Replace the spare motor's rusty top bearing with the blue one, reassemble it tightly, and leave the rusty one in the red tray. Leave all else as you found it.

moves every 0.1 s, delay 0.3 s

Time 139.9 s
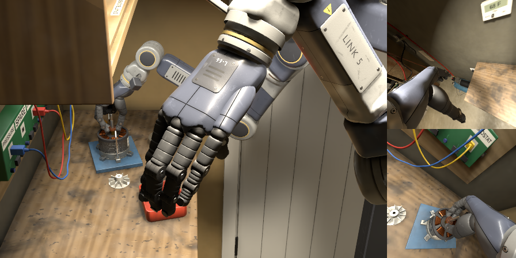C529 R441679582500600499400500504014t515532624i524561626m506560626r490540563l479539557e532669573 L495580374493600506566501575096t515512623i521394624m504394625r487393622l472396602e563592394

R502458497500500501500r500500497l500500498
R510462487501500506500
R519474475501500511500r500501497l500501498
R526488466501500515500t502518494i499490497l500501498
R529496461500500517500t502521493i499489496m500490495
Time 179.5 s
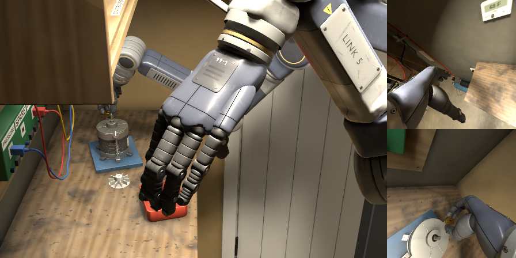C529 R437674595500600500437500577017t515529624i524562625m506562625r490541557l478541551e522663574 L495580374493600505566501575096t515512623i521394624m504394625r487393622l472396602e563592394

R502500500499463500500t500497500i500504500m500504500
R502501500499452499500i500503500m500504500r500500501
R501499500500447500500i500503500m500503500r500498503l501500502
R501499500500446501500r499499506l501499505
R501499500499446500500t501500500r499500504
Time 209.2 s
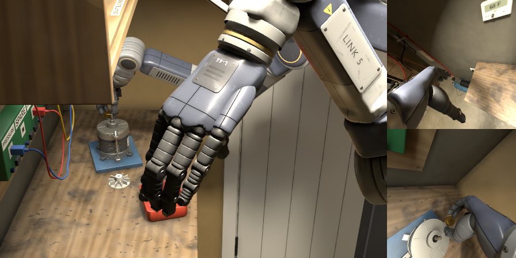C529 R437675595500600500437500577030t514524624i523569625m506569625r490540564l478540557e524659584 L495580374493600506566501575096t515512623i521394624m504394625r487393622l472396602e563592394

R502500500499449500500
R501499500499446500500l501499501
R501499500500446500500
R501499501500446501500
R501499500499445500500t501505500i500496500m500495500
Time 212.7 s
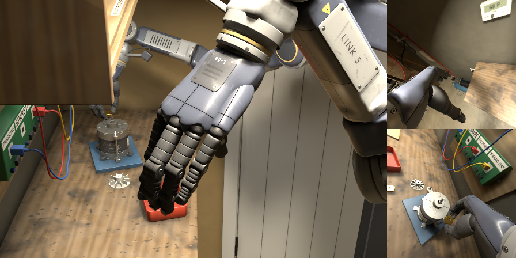C529 R437675596501600500440500420020t515529625i523565625m507563625r490540566l479539559e521641598 L495580375493600505566501575096t515512623i521394624m504394625r487393622l472396602e563592394

R502499500500542500500t501514496i500495499m499498498r500500497l501500497
R502499499501551500500t501512497m499496498
R501499498501554501500t502511497i499495499m500495498r500500497
R500499498500555501500t503512497i499494499m500494498r500500497l501501497
R500499499500555501500t503513496i499494498m500493498e508517487
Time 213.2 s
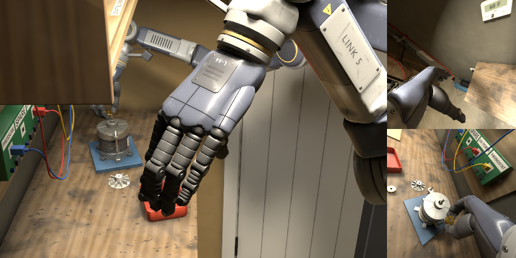C529 R437675595501600500420501440017t514531624i524563625m506563625r490540565l479539558e528649597 L495580375493600505566501575096t515512623i521394624m504394625r487393622l472396602e563592394

R500499499500555500500m500494498r500500497
R500499499501554500500r500500497l500500498
R500498499501549500500t502508498i499497499m500497499r500500499l500500499
R500498499501539500500t500501500i500500501m500499500r500500501l500500501e479496490
R501498500501526500500t501498500i500502500m500501500
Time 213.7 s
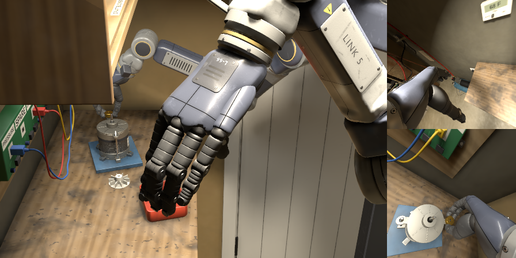C529 R437675595500600499407501536016t513531624i524562625m506562625r490540561l479540554e531658589 L495580374493600505566501575096t515512623i521394624m504394625r487393622l472396602e563592394

R501498500501512500500t501497500i500503500m500502500
Rt501497500i500504500m500504500
Rt501495500i500505500m500505499r500500501l500500501
Rt501496500i500504500m500505500r500500502l500500502
Rt502497500i500503500
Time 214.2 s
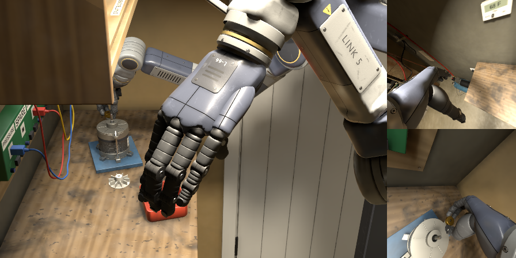C529 R437675595499600500436500577021t513528624i524564625m506564625r490540561l479540555e525657586 L495580374493600506566501575096t515512623i521394624m504394625r487393622l472396602e563592394

R501496500r500500502l500500502
R501489500t501500500r500500502l500500502
R503479498t500501500m500499500r500500502
R507468493r500500502l500500502
R515467484499498500500t500501500
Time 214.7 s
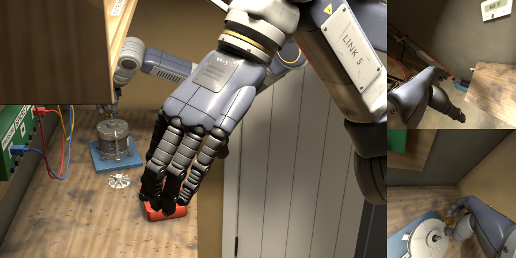C529 R437674595500600500436500577031t515524624i524569625m506570625r490540563l478540557e525657586 L495580374493600505566501575096t515512623i521394624m504394625r487393622l472396602e563592394

R525479472499497500500e501501500
R532492464500496499500l501499500e508509496
R535498461500495499500e510513492
R535501461500495500500e510514490
R535504462500495500500
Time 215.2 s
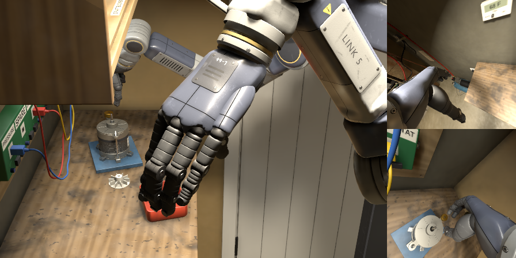C529 R443661588499600500434500575029t515525624i524569625m506569625r490540566l478540559e522655587 L495580374493600505566501575096t515512623i521394624m504394625r487393622l472396602e563592394

R533510463500496499500
R531518465500496499500
R528528469499496499500
R522537476499497499500e534523483
R515543484500498500500e539521482
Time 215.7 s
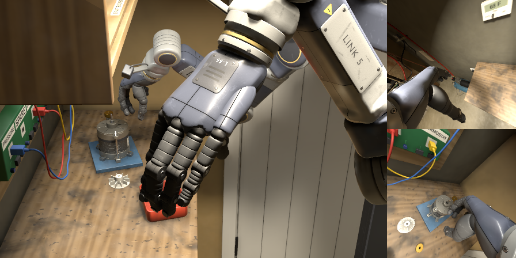C529 R462664565500600500428499569029t515525624i524569625m506569625r490540566l479539559e531665579 L495580374493600506566501575096t515512623i521394624m504394625r487393622l472396602e563592394

R509545491e540520478
R505540496e534515477
R502529499e523509483
R501517500
hold
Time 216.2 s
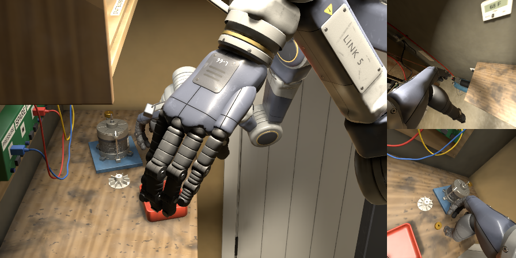C529 R470683555500600500425500566029t515525624i524569625m506569625r490540566l479539559e548675571 L495581374493600506566501575096t515512623i521394624m504394625r487393622l472396602e563592394

hold
hold
hold
hold
R501499502
hold
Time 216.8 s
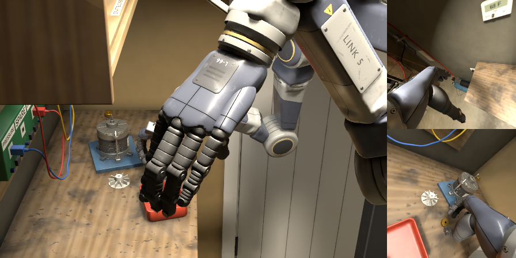C529 R471692555500600500425500566029t515525624i524569625m506569625r490540566l479539559e555678565 L495581374493600506566501575096t515512623i521394624m504394625r487393622l472396602e563592394

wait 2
R501507501
R501514501
R501516501
R501515500t500504500i500497500m500496500
R501510500i500496500m500495500
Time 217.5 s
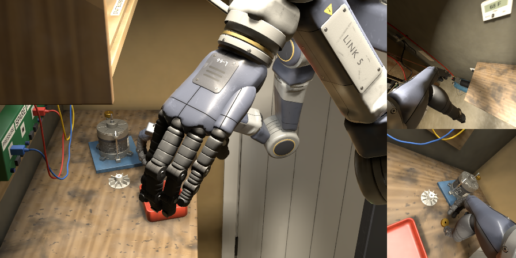C529 R471694555500600500425500566029t515525624i524569625m506569625r490540566l479539559e555678564 L495580374493600506566501575096t515512623i521394624m504394625r487393622l472396602e563592394

R501505501t500504500i500496500
R502502501t500504500i500496500m500495500
Rt500504500i500496500m500495500
Rt500499500i500496500m501500500
Ri500495500m500501500
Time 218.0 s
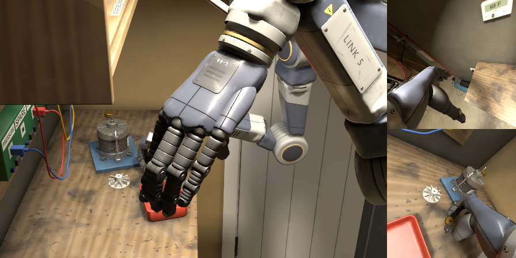C529 R471699556500600500425500566021t515529624i524565625m506564625r490540566l479539559e561680558 L495581374493600506566501575096t515512623i521394624m504394625r487393622l472396602e563592394

Rt500505499i499499500m500497499
Rt501514497i499497499m499493498r500500498l500501498
R501498501t501513497i499498499m500494498r500500497
R501492501t501512497i499496498m500494498l501500497
R501482501500499500500t501513496i499494498m500493497r500500497l501500498
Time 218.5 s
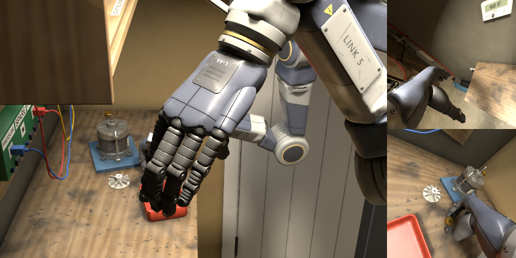C529 R471699555500600500425500566018t515529624i524562626m506562625r490540566l479539559e561680558 L495581374493600506566501575096t515512623i521394624m504394625r487393622l472396602e563592394

R500467501t501514496m500492497r500500497l501500498
R499455502500498500500l500500498
R496448503500495500500t501515496i499493498r500500497l500500498
R493449504499490500500t501517495i499492498m499490496l500500498
R490458505499486500500t501519493i498491497r500501497l500501498e467479526
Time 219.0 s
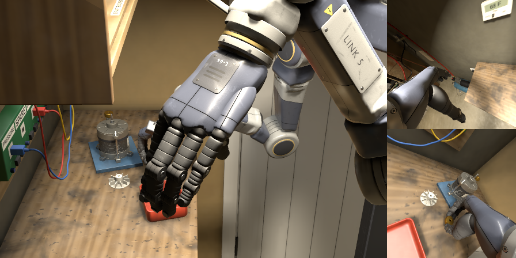C529 R471689556500600500424500565016t516531624i524562625m507562626r490540561l479540556e555678564 L495581374493600506566501575096t515512623i521394624m504394625r487393622l472396602e563592394

R488470507500483500500m499489495l500501498e479482522
R486484508500482500500e490488516
R486493508500481500500t501518494r499501498l500501499e498493512
R486497508500481500500e501494510
R486499507500482500500e501494509
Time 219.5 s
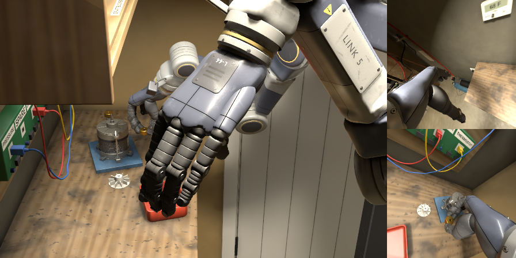C529 R464667559500600500409500542015t516531624i523562625m506561625r491541558l479540552e537667581 L495581374493600506566501575096t515512623i521394624m504394625r487393622l472396602e563592394

R486500507500482501500t500518494i499491497r500502499l500501499e501494509
R486500507500481501500
R486499508499482500500
R486499508499482500500
R486499507500481501500
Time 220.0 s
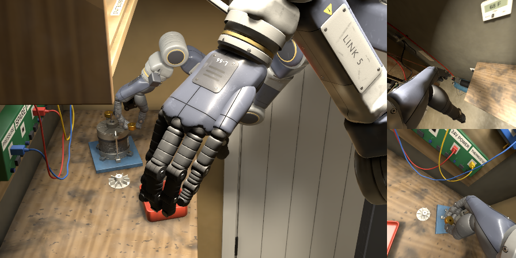C529 R457667562500600500401500511015t516531624i524562625m506561625r490542556l478542551e537665585 L495581374493600506566501575096t515512623i521394624m504394625r487393622l472396602e563592394

R487499507500481501500
R487500507500482500500
R488501507500484500500
R492505504500489500500
R497509502500494501500
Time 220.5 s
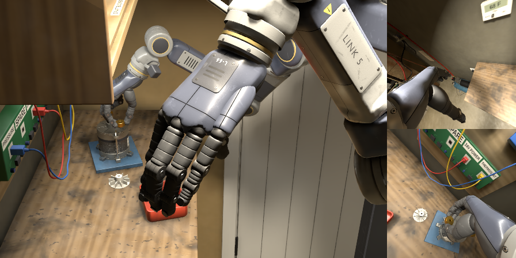C529 R449666566500600500403500476015t515531624i524562625m506561625r490543556l478542551e535660590 L495580374493600506566501575096t515512623i521394624m504394625r487393622l472396602e563592394

R500507500
hold
R502499500500500500500
hold
hold
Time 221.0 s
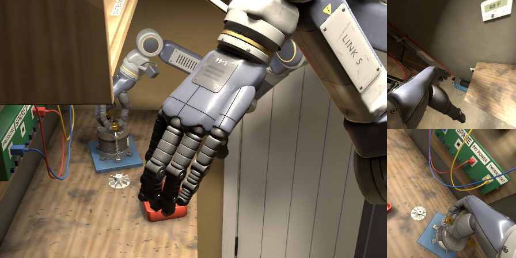C529 R445670568500600500407500462015t515531624i524562625m506561625r490543556l478542551e533658591 L495580374493600506566501575096t515512623i521394624m504394625r487393622l472396602e563592394

R501500501
R501501502
R502503502
R502505500
R501506500
R501506500
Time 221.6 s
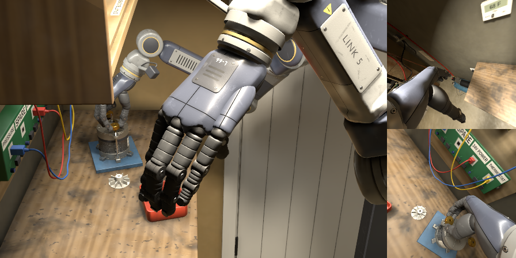C529 R445670569500600500407500462015t515531624i524562625m506561625r490543556l478542551e533658591 L495580374493600506566501575096t515512623i521394624m504394625r487393622l472396602e563592394

R501505500
R501503500e501499502
R501501500
R501500500
hold
